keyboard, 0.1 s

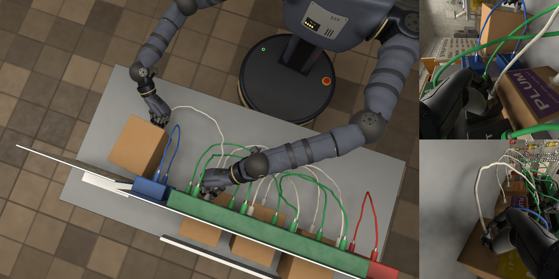R -229 1290 271, -29 68 -67, 92 0 -40, 4, tips 18 33 124, 18 60 125, 7 45 62, -10 43 56, -22 42 51. L -29 1102 5, -28 69 -67, 92 0 -39, 5, tips 17 -32 124, 16 -58 125, 7 -45 63, -10 -43 56, -22 -41 51. Base. Camera 1345, -2 99 16, 100 2 0

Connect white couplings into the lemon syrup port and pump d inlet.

R> thumb 0 -5 1 index 0 5 1 L> thumb -1 5 1 index -1 -5 1
